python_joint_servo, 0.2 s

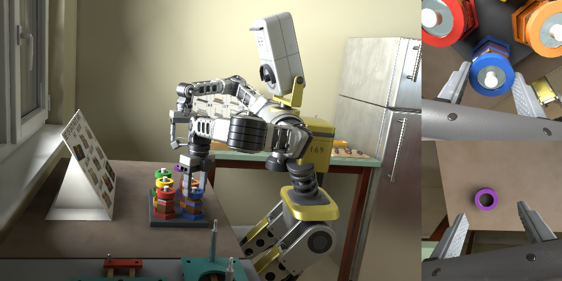R joints 127 63 -124 111 -75 84 109, 400 -300 152, 0 0 -100, 92 40 0, 69. L joints 110 56 -109 131 -83 81 -151, 328 192 106, 0 0 -100, -69 -72 0, 56. Torso joints 300. Base. Camera 344 1345 544, -4 -97 -23, -99 2 10
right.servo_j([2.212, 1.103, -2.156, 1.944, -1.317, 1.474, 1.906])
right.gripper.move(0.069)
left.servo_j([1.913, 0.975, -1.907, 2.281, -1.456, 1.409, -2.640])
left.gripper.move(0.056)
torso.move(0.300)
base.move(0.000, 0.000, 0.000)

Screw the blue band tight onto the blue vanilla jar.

right.servo_j([2.211, 1.101, -2.155, 1.943, -1.316, 1.475, 1.906])
left.servo_j([1.923, 0.972, -1.924, 2.281, -1.456, 1.399, -2.845])
left.gripper.move(0.044)
